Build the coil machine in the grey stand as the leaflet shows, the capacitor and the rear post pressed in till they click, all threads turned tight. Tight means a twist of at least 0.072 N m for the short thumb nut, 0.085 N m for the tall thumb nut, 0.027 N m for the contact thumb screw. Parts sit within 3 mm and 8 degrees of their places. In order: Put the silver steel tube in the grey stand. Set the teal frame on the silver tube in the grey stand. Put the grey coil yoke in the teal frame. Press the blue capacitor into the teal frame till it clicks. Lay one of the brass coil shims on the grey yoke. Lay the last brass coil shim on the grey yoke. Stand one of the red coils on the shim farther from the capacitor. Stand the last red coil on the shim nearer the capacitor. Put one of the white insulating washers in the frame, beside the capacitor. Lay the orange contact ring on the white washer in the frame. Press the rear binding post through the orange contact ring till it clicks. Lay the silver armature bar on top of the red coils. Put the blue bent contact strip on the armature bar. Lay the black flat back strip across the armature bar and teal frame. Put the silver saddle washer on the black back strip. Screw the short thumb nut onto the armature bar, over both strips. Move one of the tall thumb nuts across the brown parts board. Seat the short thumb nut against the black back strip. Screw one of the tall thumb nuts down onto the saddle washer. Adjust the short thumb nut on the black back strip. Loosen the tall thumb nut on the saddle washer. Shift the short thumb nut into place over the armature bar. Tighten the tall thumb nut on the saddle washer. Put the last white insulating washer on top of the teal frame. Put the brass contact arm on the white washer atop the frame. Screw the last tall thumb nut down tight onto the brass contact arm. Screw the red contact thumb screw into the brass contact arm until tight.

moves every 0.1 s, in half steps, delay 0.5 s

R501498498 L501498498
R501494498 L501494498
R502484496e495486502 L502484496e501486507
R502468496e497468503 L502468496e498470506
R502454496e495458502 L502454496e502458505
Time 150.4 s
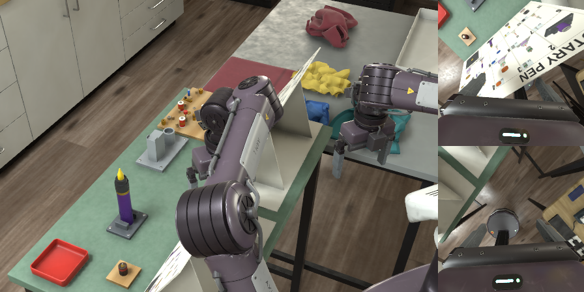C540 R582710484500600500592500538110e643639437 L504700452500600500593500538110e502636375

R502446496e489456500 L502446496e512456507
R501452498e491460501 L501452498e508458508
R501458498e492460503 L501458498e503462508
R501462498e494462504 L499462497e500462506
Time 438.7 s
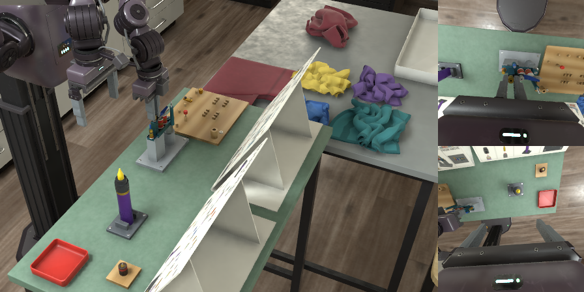C540 R435683504500600500456500410110e360616513 L458724553500600500552500586012e446620625

L499498503500602500500e499502496
L499498503501602502500e501502496
L499498503501602502500e503504497
L499498504500602500500e501504496
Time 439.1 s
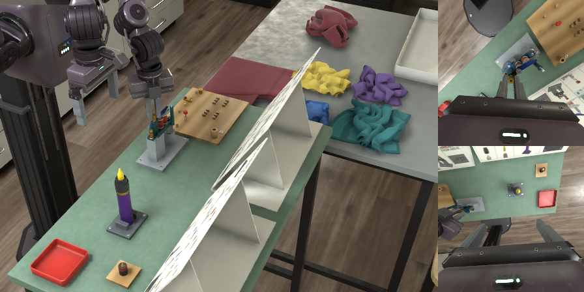C540 R435683504500600500456500410110e360615513 L458724553500600500597500524012e446620625

L499498504500602500500e499502496
L499498503500602500500e498502494
L499498503500602500510
L499498503500602500500
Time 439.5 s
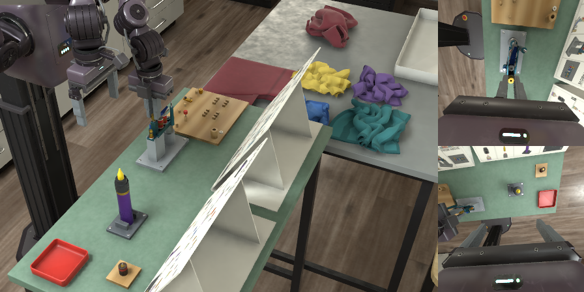C540 R435683504500600500456500410110e360615513 L458724553500600500590500457012e446619625

L499498504500596500500
L499498504500558500500
L499498504500518500500
hold
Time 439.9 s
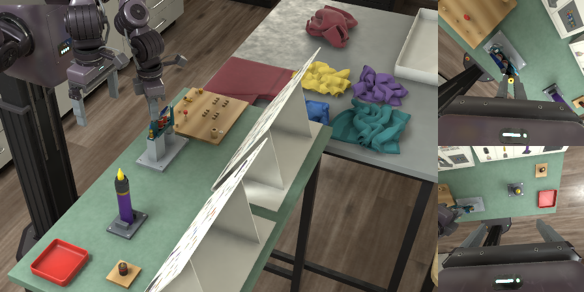C540 R435683504500600500456500410110e360615513 L458724553500600500524500403012e446619625

L499498503500500500500
hold
hold
hold
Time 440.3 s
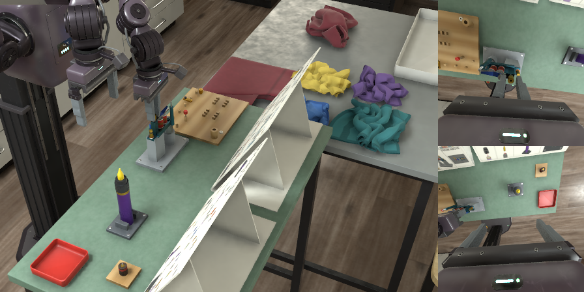C540 R435683504500600500456500410110e360615513 L458724553500600500461500408022e440617624

L499500504500456500500
L499500504500412500500
L499500503500398500500
L499498503500398500500
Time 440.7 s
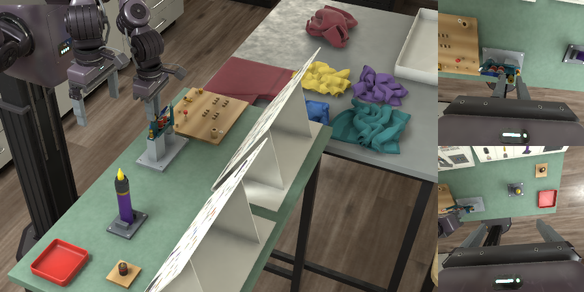C540 R435683504500600500456500410110e360615513 L458723553500600500460500409022e440617624

L499498503499398498500
L499498503499400498500
L497498503500400500500
L499500503500398500500
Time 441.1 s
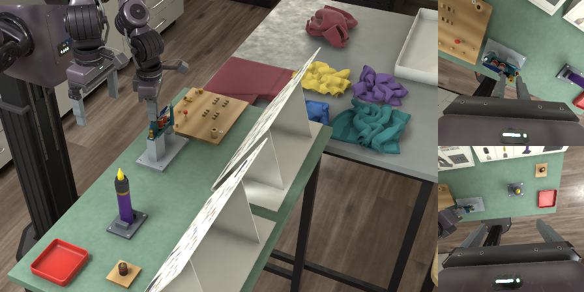C540 R435683504500600500456500410110e360615513 L458724553500600500501500400022e443618625

L499500504500398500500
L499500504499398498500
L499498503499398498500
L497498503500398500500
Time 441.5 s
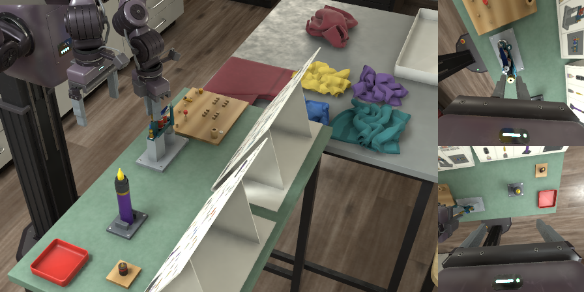C540 R435683504500600500456500410110e360615513 L458723553500600500565500424022e450622626

L499498503500398500500
L499498503499398498500
L499500503499398498500e511520496
L499500503500398500500e503508495
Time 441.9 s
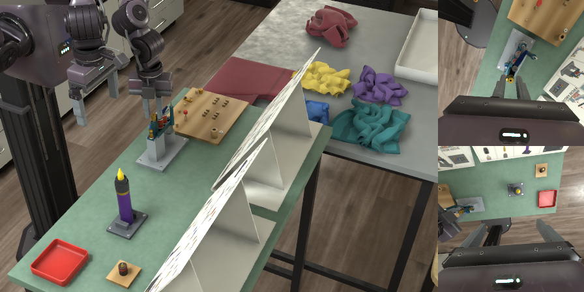C540 R435683504500600500456500410110e360615513 L458724553500600500600500502022e457628626

L499498503500398500500e499500496
L497498505500400500500e499502496
L497500505500400500500e497500497
L499500503499398498500e499502496
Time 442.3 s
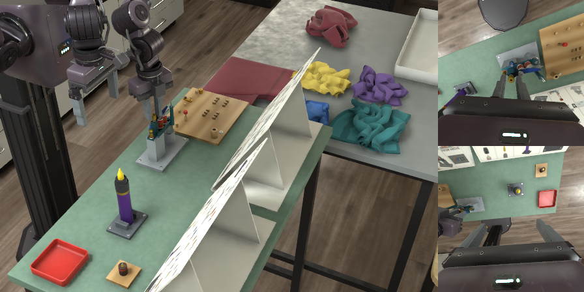C540 R435683504500600500456500410110e359615513 L458723553500600500569500572022e462634626

L499498503499398498500e498502494
L499498503500398500500e497500497
L499498504500398500500e501504496
L499498504500398500500e501504496
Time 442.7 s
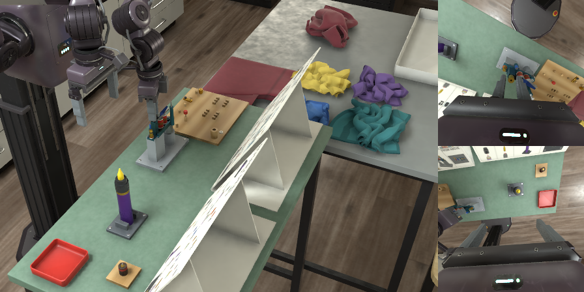C540 R435683504500600500456500410110e359615513 L458723553500600500499500600022e463635626

L499500503500396500500e501506496
L499500503500398500500e499502496
L499498503499398498500e499502496
L499498503499398498486e499500496
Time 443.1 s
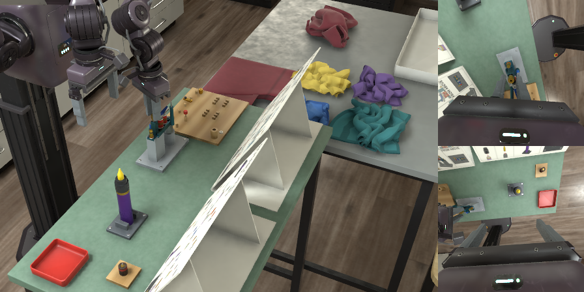C540 R435683504500600500456500410110e360616513 L458724553500600500435500576022e462634626

L497500503500398500500
L499500504500404500500e511520496
L499500504500442500500
L499498504500480500500
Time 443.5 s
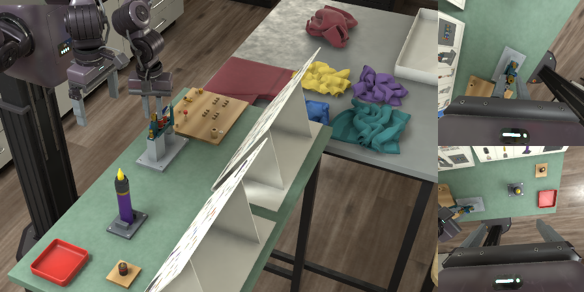C540 R435683504500600500456500410110e360616513 L458723553500600500400500498022e463635626

hold
L499498503
hold
hold
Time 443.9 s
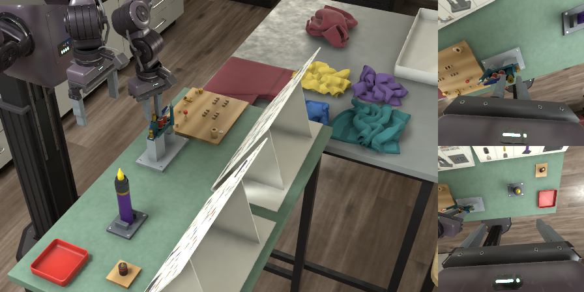C540 R435683504500600500456500410110e359615513 L458724553500600501426500433015e464637626

hold
L499498503498544501500
L499498503498588501500
L499498503500602500500e480474498
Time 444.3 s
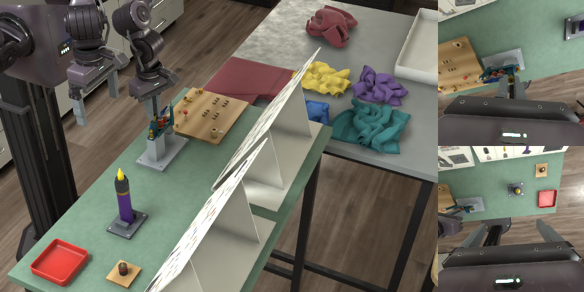C540 R435683504500600500456500410110e359615513 L458724553500600501429500430012e464637626

L499498503500602500500
L499498504500602500500
L499498504500602500500e476474497
L499498504500602500500
L499498503500602500500
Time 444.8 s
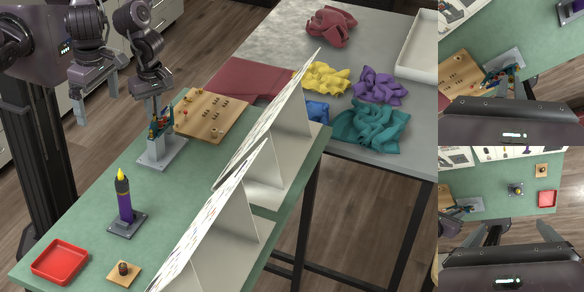C540 R435683504500600500456500410110e359615513 L458724553500600500410500457012e463636626

L499498503500602500500e472476496
L499498503498602501500
L499498503500600500500
L499498503500600500500
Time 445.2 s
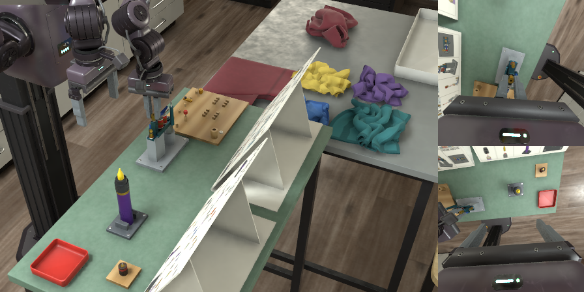C540 R435683504500600500456500410110e359615513 L458724553500600500403500524012e459630626

L499498503498602501500e469480495
L499498504498602501500
L499498504500602500500e486494496
L501496502500602500500e501502496
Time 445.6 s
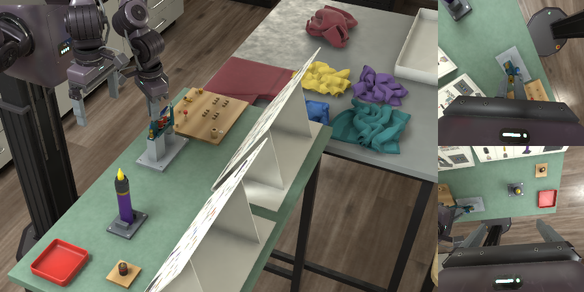C540 R435683504500600500456500410110e360615513 L458724553500600500458500591012e453624626

L501496502500602500500e503504497
L499498503500602500500e501502497
L499498503500602500500e497500497
L499496503500602500500e499502496
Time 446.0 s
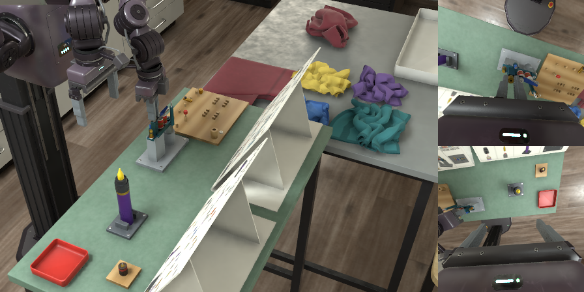C540 R435683504500600500456500410110e360616513 L458724553500600500534500594012e446620625

L499496503500602500500e501504497
L499498503500602500500e501502497
L499498504500602500500e501502496
L499498504500602500500e499500496
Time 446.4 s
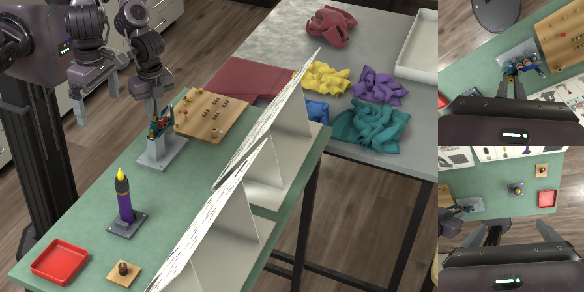C540 R435683504500600500456500410110e360615513 L458724553500600500590500543012e446620625

L499496503500602500500e499502496
L499496503500602500500e501504496
L499498503501602502500e501504496
L499498503501602502510
